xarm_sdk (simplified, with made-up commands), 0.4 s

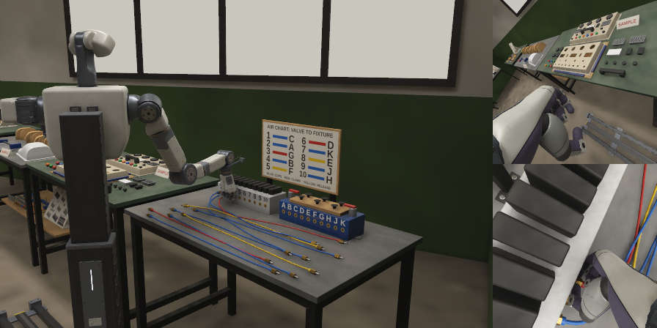R 460 -571 36, 59 21 -78, -70 -36 -62, 0, tips 16 39 104, 18 63 107, 7 45 62, -10 42 56, -22 42 51. L 501 255 317, 0 0 -100, -100 0 0, 15, tips 17 -25 106, 17 -68 107, 6 -44 74, -10 -40 66, -21 -39 60. Base. Camera -1789 -329 728, 96 -15 -22, -15 -99 0
right.set_servo_cartesian([460.5, -570.9, 36.2, -141.3, -3.5, -65.7])
right.set_gripper_position(0)
right.move_thumb(15.8, 39.4, 104.2)
right.move_index(18.0, 62.7, 107.5)
right.move_middle(6.7, 45.2, 62.3)
right.move_ring(-9.9, 42.2, 56.1)
right.move_little(-21.9, 41.9, 50.8)
left.set_servo_cartesian([501.2, 254.6, 316.9, -180.0, -0.1, -90.0])
left.set_gripper_position(137)
left.move_thumb(17.0, -25.4, 106.3)
left.move_index(17.2, -68.3, 107.4)
left.move_middle(6.5, -43.5, 74.4)
left.move_ring(-10.0, -39.8, 66.2)
left.move_little(-21.0, -38.7, 59.5)
base.move(0.0, 0.0, 0.0)

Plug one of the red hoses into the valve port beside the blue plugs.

right.set_servo_cartesian([467.5, -579.8, 37.2, -145.3, -1.8, -68.8])
right.move_thumb(21.8, 61.4, 89.2)
right.move_index(24.0, 37.7, 89.5)
right.move_middle(6.7, 45.2, 62.2)
right.move_ring(-9.9, 43.2, 55.1)
right.move_little(-21.6, 41.9, 50.7)
left.set_servo_cartesian([501.7, 253.5, 316.9, -180.0, -0.1, -90.0])
left.set_gripper_position(143)
left.move_thumb(16.4, -24.6, 106.3)
left.move_index(17.0, -68.7, 107.0)
left.move_middle(6.5, -43.5, 74.6)
left.move_ring(-10.0, -39.7, 66.2)
left.move_little(-20.6, -38.8, 59.6)
base.move(0.1, 0.0, 0.0)
